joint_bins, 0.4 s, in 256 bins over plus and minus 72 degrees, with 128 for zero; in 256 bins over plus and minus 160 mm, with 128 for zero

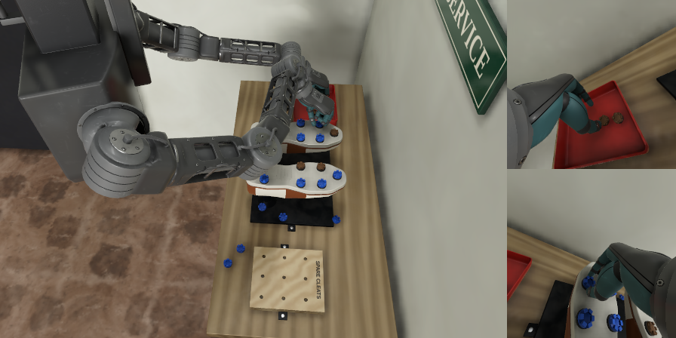R joints 59 -8 -76 57 14 -92 96, 603 78 166, 5 -2 -100, 83 -55 5, 9, tips 8 30 124, 17 62 126, 7 45 63, -10 43 55. L joints 37 28 -39 64 37 -48 9, 674 271 72, 0 0 -100, -98 18 1, 22, tips 15 -21 124, 15 -72 126, 6 -43 74, -10 -41 66. Torso joints 433. Base. Camera 153 -757 1107, 16 60 -79, 96 -27 -1

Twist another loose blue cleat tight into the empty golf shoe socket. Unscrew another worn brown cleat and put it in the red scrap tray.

133 130 122 130 137 127 131 37 123 119 129 128 136 129 128 128 128 128 128 128 128 128 128 128 128 128 128 58 128 128 128 128 128 128 128 128 128 128 128 128 128 128 128 128
